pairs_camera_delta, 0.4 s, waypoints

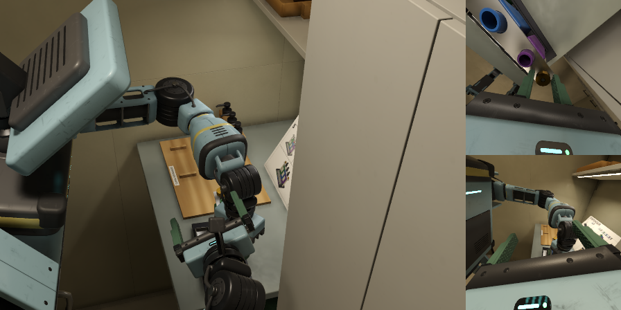R -50 105 969, -26 -53 81, 91 -41 2, 110. L 13 226 1260, -2 80 61, 78 39 -49, 34. Base. Camera 1081, 2 -80 -60

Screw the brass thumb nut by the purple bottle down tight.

R: position x=+0 y=+0 z=+0 | L: position x=+0 y=+0 z=+0 rotation rx=-0.4 ry=+14.6 rz=+11.2 grip=-34 | base forward=+0 left=+0 turn_left=+0.0
